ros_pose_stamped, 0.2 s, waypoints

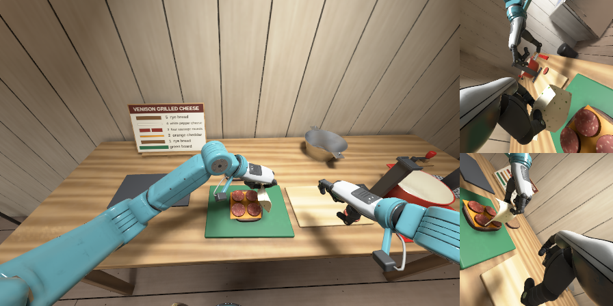R 413 -241 152, 32 0 -95, 82 50 28, 34, tips 15 13 110, 15 81 111, 6 44 74. L 466 -52 126, 30 -16 -94, -10 97 -20, 0, tips 18 -39 105, 19 -55 108, 6 -45 62. Base. Camera 138 11 553, 75 10 -66, 14 -99 0
right_pose: {position: {x: 0.4134, y: -0.2411, z: 0.1519}, orientation: {x: 0.494, y: 0.854, z: 0.081, w: 0.143}}
right_gripper: {position: 0.0343}
right_thumb: {thumb_x: 0.0148, thumb_y: 0.0131, thumb_z: 0.1100}
right_index: {index_x: 0.0150, index_y: 0.0810, index_z: 0.1113}
right_middle: {middle_x: 0.0062, middle_y: 0.0438, middle_z: 0.0744}
left_pose: {position: {x: 0.4661, y: -0.0516, z: 0.1263}, orientation: {x: -0.063, y: 0.983, z: -0.092, w: 0.146}}
left_gripper: {position: 0.0000}
left_thumb: {thumb_x: 0.0184, thumb_y: -0.0394, thumb_z: 0.1051}
left_index: {index_x: 0.0186, index_y: -0.0555, index_z: 0.1077}
left_middle: {middle_x: 0.0063, middle_y: -0.0449, middle_z: 0.0622}
base: {forward: 0.0000, left: 0.0000, turn_left: 0.000}

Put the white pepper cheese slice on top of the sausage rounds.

right_pose: {position: {x: 0.4133, y: -0.2410, z: 0.1519}, orientation: {x: 0.494, y: 0.854, z: 0.081, w: 0.143}}
right_gripper: {position: 0.0340}
right_thumb: {thumb_x: 0.0153, thumb_y: 0.0136, thumb_z: 0.1094}
right_index: {index_x: 0.0148, index_y: 0.0811, index_z: 0.1113}
right_middle: {middle_x: 0.0062, middle_y: 0.0438, middle_z: 0.0740}
left_pose: {position: {x: 0.4642, y: -0.0307, z: 0.1053}, orientation: {x: -0.065, y: 0.983, z: -0.093, w: 0.146}}
left_gripper: {position: 0.0001}
left_thumb: {thumb_x: 0.0183, thumb_y: -0.0455, thumb_z: 0.1021}
left_index: {index_x: 0.0196, index_y: -0.0484, index_z: 0.1037}
left_middle: {middle_x: 0.0063, middle_y: -0.0449, middle_z: 0.0619}
base: {forward: 0.0001, left: 0.0000, turn_left: 0.000}
